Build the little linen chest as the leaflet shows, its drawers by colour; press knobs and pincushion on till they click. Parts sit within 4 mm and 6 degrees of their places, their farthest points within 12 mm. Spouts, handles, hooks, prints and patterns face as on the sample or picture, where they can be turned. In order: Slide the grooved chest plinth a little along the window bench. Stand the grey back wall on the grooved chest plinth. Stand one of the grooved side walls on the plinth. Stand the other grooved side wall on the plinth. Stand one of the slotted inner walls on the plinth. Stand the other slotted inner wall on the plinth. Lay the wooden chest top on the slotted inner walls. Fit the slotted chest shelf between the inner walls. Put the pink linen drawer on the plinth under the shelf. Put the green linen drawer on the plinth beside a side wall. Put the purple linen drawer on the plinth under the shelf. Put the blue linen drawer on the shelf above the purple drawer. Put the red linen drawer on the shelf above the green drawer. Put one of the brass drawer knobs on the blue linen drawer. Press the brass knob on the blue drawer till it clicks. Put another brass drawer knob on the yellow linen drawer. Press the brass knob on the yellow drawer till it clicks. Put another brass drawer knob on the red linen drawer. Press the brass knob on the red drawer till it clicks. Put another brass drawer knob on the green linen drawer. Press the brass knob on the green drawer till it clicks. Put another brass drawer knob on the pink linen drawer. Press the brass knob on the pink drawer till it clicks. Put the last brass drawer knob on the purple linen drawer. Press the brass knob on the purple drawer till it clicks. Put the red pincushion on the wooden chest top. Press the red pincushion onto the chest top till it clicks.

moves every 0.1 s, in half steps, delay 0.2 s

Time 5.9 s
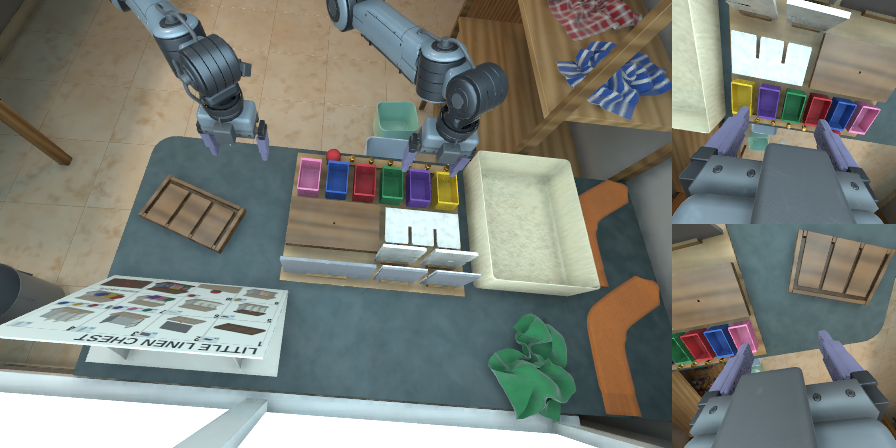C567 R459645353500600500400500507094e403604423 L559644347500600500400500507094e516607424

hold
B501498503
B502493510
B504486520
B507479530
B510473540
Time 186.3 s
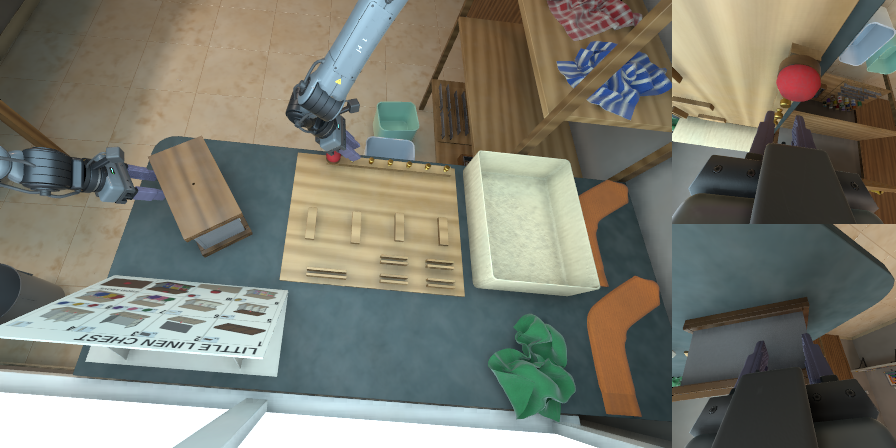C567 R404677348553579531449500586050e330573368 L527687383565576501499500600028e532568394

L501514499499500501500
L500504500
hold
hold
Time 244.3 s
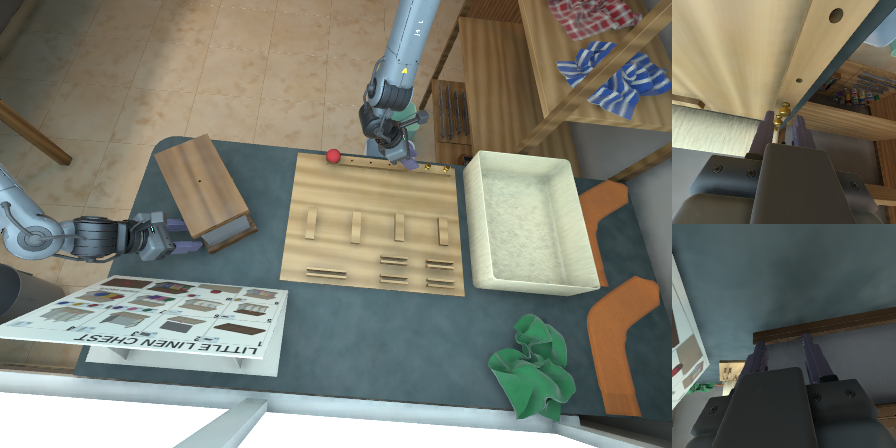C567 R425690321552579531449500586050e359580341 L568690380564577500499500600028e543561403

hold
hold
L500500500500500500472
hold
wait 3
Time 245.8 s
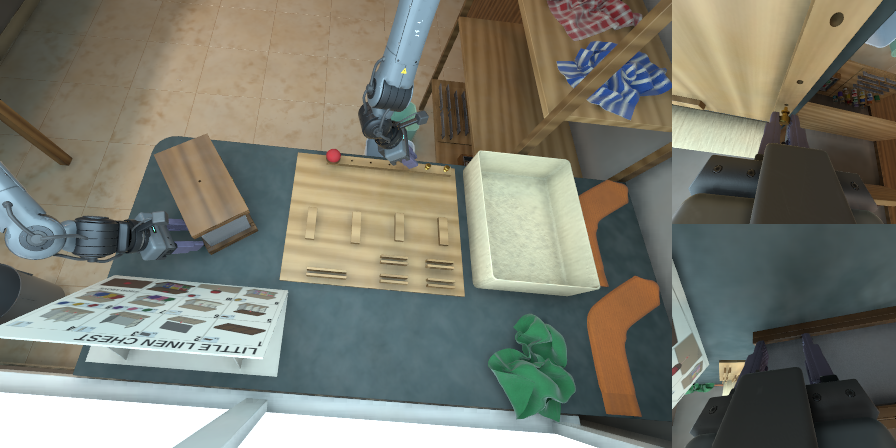C567 R426690322553579532448500586050e360580341 L566685380563578501498500600014e546558404

L399486470497486541500e516484515
L383498467496484551500e507492510
L376504463495482555500e500502506
L373508463493480557500e494506503
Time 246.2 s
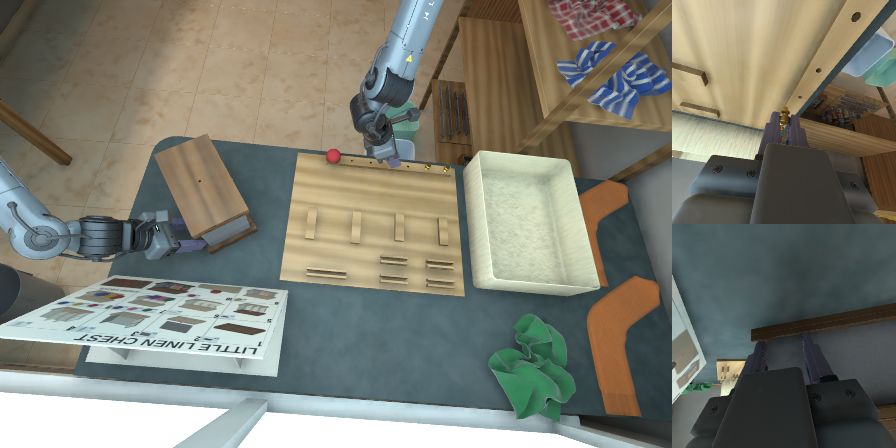C567 R427689322553579532448500586050e361581341 L546682374541591503490501599014e550554408

L373508463492480558500e490510502
L373508463489482558500e487514502
L373508460485482557500e483518503
L373506460483480556500e478522506
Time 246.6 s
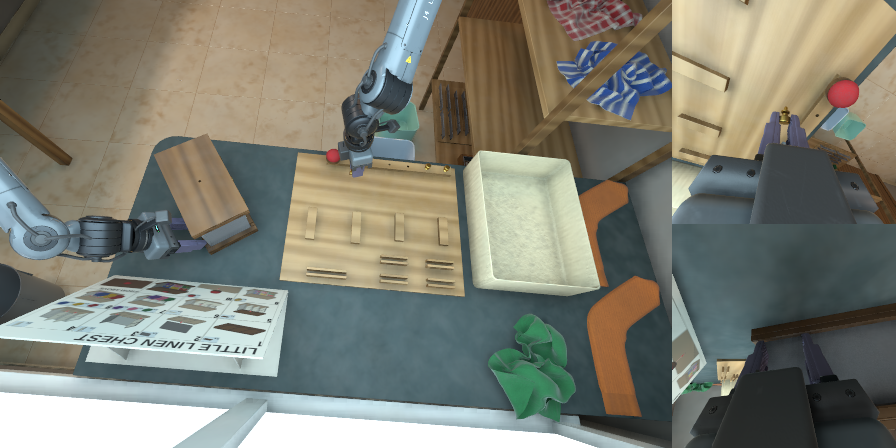C567 R427689322553579532448500586050e361581341 L519683365499600500475500597014e548556408

L374506458482480554500e472528506
L376504457479480554500
L374502456476482554500
L377502456476482552500
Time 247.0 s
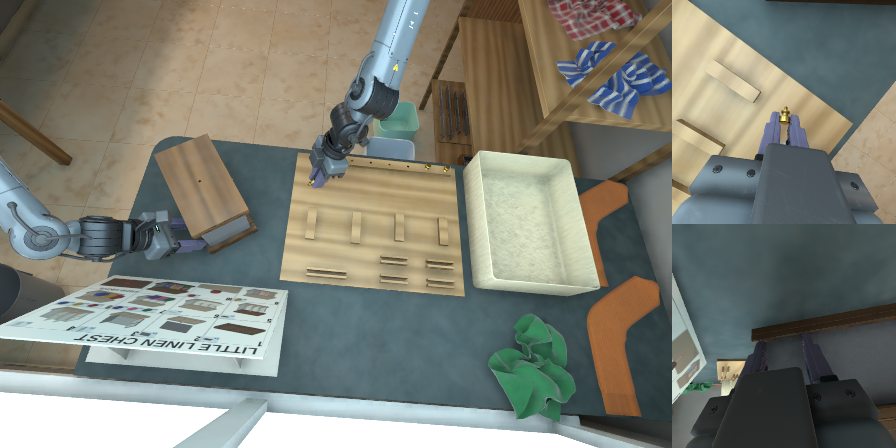C567 R427689322553579532448500586050e361581341 L488684355456588480460500591014e542562409

L383502453476482546500
L400504458480486536500
L423506466489492520500
L447506475496496507500
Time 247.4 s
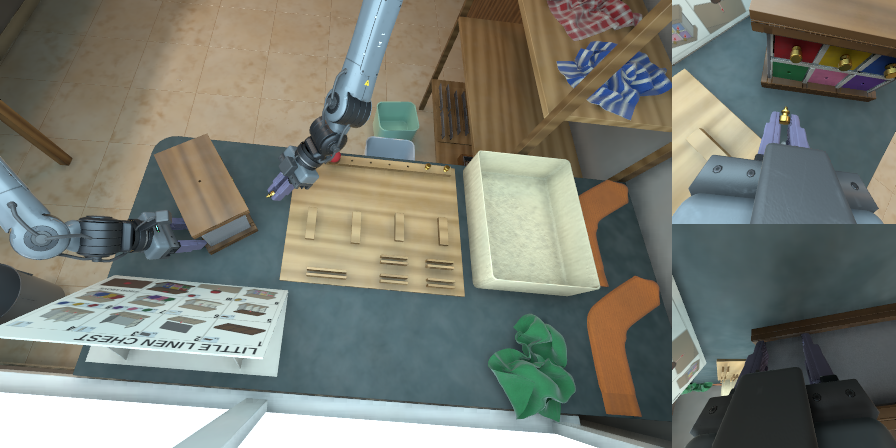C567 R427689322552579532448500586050e361581341 L465685345435566462450500586014e528572408

L467506480
L483504489
L491502495
hold
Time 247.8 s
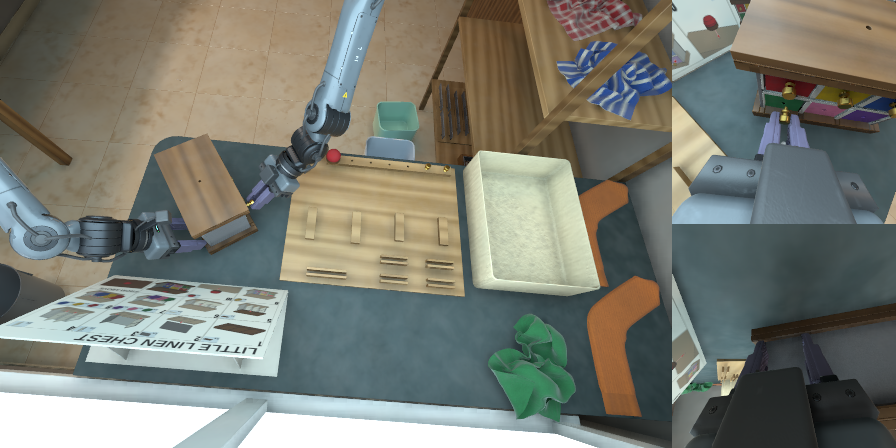C567 R427689322553579532448500586050e361581341 L458686341435565461449500586014e522576405

hold
hold
L500500500
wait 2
L501512496499500501500
L500520492
L497518492
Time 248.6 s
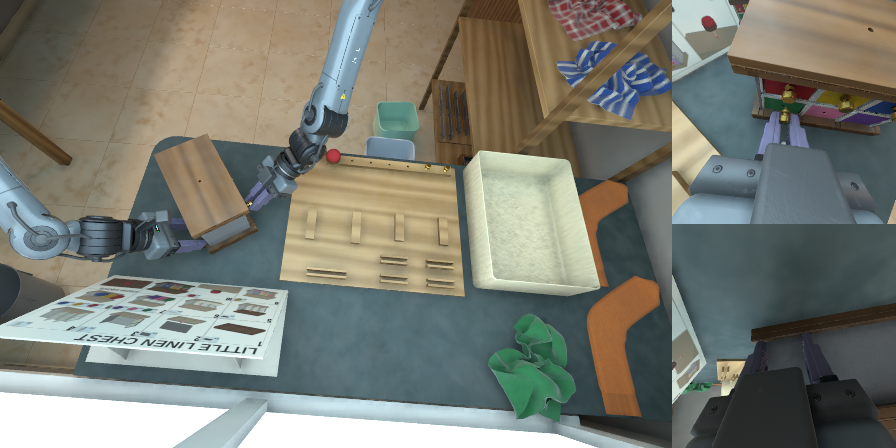C567 R427689322553579532448500586050e361581341 L458687341434564461449500586014e520576404

L496512496500500500500
L496506499
L494502497
L493500496
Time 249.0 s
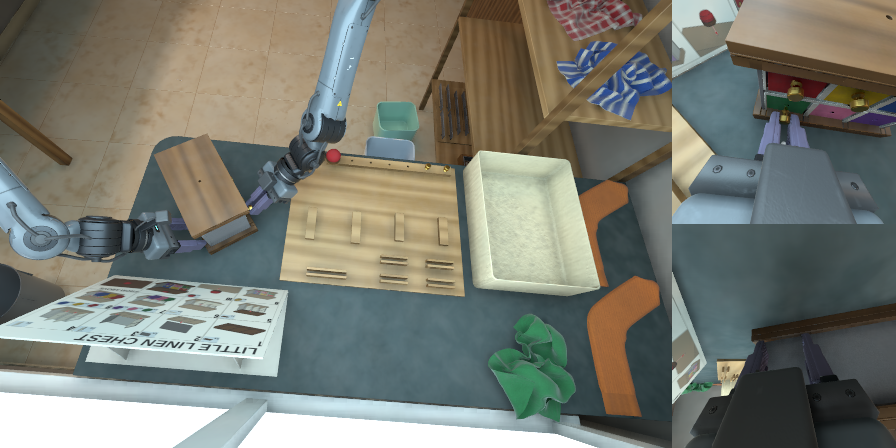C567 R427689322553579532448500586050e361581341 L457690340434564460449500586014e517577402

L493500496
L491500495
L491500495
hold
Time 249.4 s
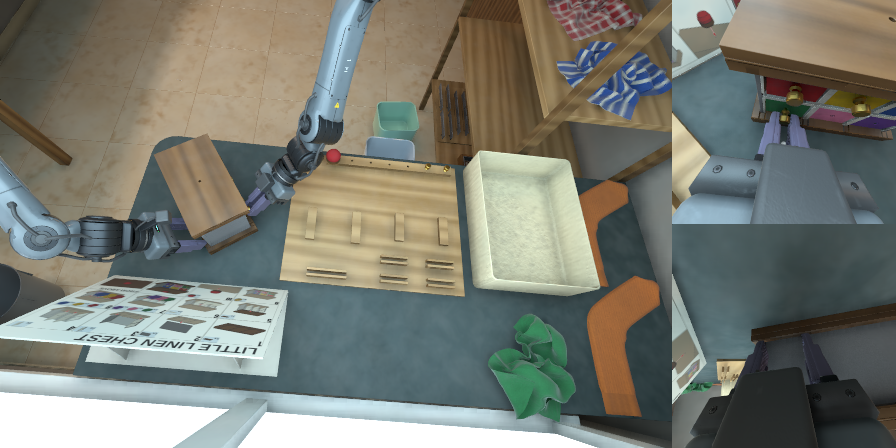C567 R427689322553579532448500586050e361581341 L455690339434564460449500586014e516578401

L494500497
hold
hold
L497500497
L499500499
L500500500
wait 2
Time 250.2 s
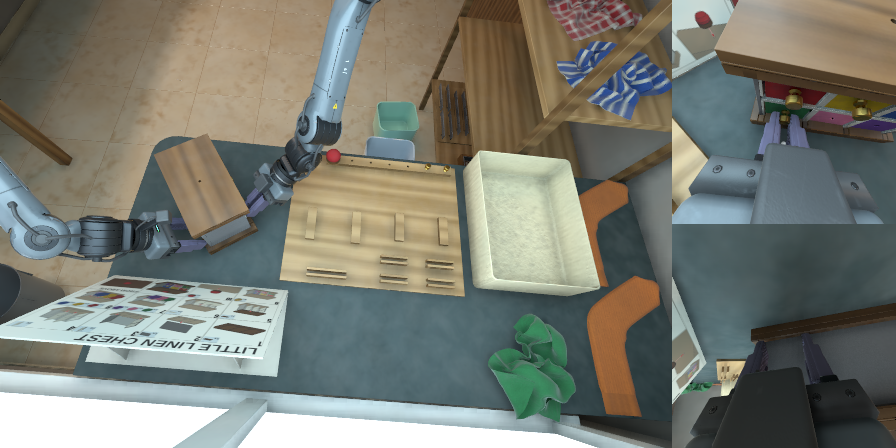C567 R427689322553579532448500586050e361581341 L455690339434564461449500586014e516578401

L497500500500500500514
hold
hold
hold
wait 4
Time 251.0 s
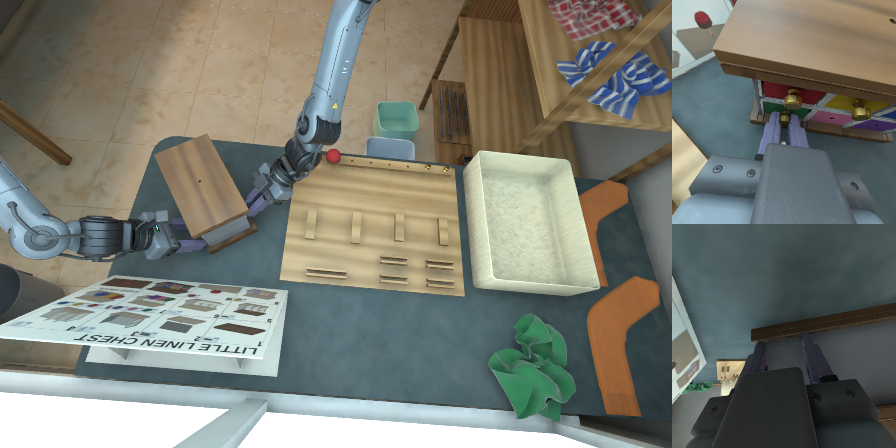C567 R427689322553579532448500586050e361581341 L455690339434564461449500586028e515578401

L507500504
L516500509
L523500513
L522500515
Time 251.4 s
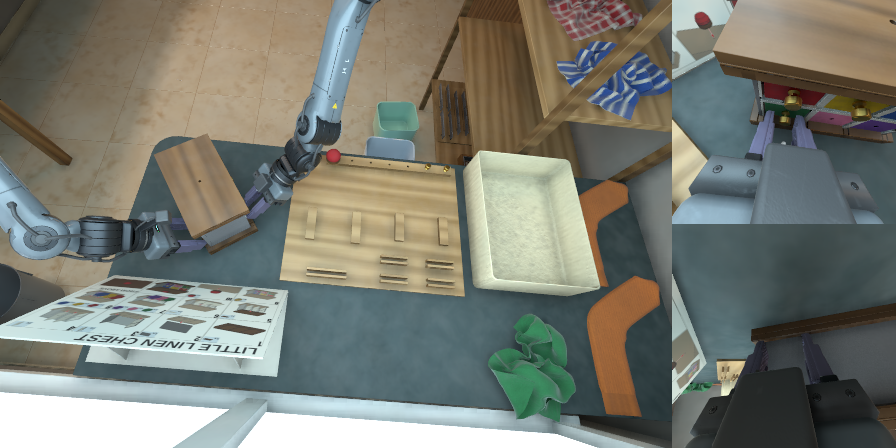C567 R427689322553579532448500586050e361581341 L456690339434564461449500586028e516578401

L512500517
L498500520
L489500517
R501502501 L485500510
